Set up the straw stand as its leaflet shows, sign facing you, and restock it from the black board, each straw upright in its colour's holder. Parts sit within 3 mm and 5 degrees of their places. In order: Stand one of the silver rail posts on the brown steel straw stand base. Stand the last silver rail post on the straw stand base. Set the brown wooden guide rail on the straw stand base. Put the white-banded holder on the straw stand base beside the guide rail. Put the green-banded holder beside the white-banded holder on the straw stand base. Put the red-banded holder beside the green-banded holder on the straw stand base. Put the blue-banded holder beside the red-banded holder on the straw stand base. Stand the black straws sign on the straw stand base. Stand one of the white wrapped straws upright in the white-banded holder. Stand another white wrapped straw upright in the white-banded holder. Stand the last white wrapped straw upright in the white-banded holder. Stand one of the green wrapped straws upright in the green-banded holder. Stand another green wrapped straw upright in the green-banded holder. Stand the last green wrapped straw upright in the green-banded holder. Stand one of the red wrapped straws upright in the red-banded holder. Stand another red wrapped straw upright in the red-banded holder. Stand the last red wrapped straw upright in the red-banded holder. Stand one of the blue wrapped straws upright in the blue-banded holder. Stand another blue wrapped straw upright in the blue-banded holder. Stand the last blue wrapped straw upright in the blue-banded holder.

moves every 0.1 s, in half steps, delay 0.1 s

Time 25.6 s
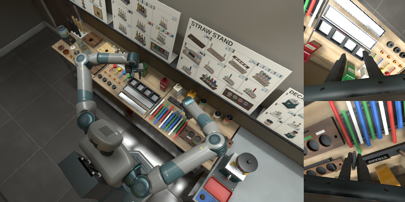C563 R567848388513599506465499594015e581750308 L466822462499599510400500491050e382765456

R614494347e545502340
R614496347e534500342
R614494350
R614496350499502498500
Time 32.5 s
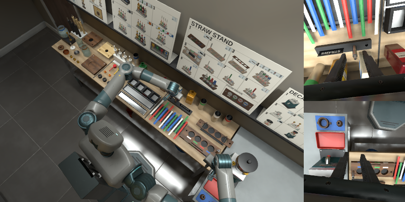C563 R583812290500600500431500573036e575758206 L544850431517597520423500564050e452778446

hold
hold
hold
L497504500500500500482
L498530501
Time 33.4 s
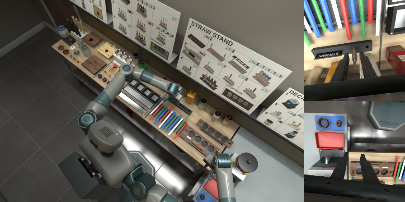C563 R582812291500600500431500573036e575758207 L544857432516597520423500564032e453781446

L502522506500500500500
hold
hold
L497498500
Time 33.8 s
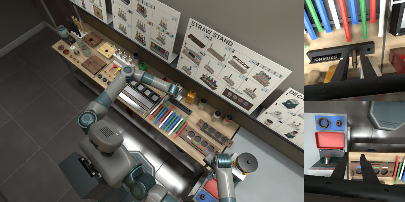C563 R582812291500600500431500573036e575758207 L545862433516597520423500564032e453785445

hold
L497498500500500500468
hold
hold
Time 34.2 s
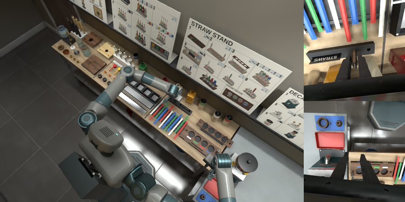C563 R582812291500600500431500573036e575758207 L545862433516597520423500564015e453785445

hold
L497496500
L499488498
L499480498
L499474498
L497470497
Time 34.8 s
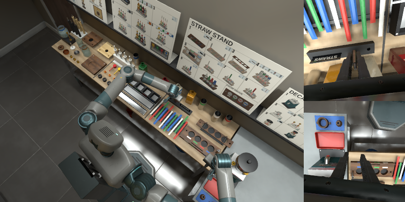C563 R582812291500600500431500573036e575758207 L545861433516597520423500564014e453784445

L501468489502500499500
L508464472
L519460439
L529456404
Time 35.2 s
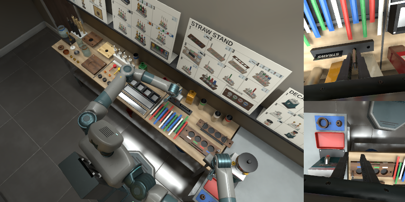C563 R582812291500600500431500573036e575758207 L545857431516597520423500564014e454782445

L537460371
L542466346
L545474330
L545480325
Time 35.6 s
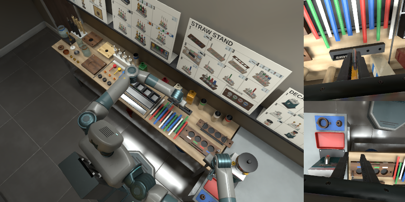C563 R583812291500600500431500573036e575758207 L551851414517596521423500564014e464779439

L547486324
L544492326
L539502343497500500500
L532514368
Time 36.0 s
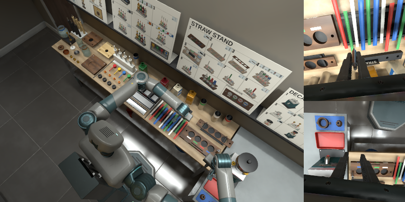C563 R583812291500600500431500573036e575758207 L558849387516596521423499564014e480778426

L521526414
L511532454
L503526482
hold
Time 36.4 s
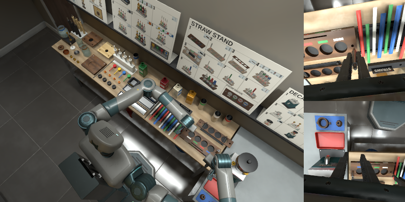C563 R583813291500600500431500573036e575757207 L563852370516597520423500564014e489780415

hold
hold
hold
hold
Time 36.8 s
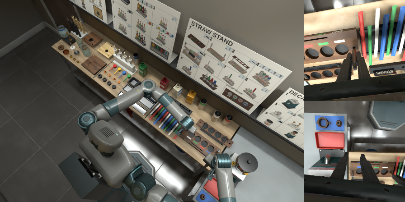C563 R582812291500600500431500573036e575758207 L563854370516597520423500564014e490781414

L498502501502500499500
L498506501
L497512500
L497512500502500499500
L497514500
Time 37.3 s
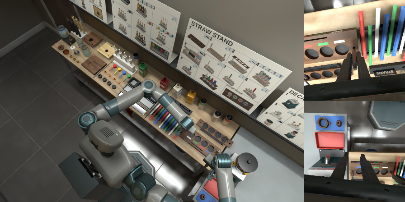C563 R582812291500600500431500573036e575758207 L563855370517597520423500564014e490782414

L497514500
L497514500
L497514500
L497514500
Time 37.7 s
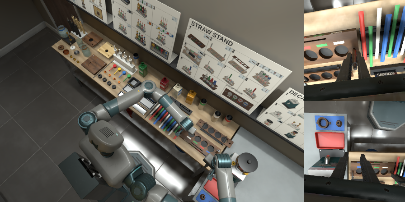C563 R582812291500600500431500573036e575758207 L563858370517596521423500564014e490783414

L497514500
L497514500
L497514500
hold
